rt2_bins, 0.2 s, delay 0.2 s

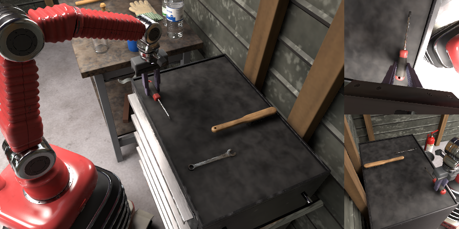R 459 -220 26, 0 -1 -100, -76 65 -1, 33. Camera -273 -611 806, 61 26 -75, 38 -92 0

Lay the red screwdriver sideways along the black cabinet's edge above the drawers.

0 127 128 125 128 128 127 166
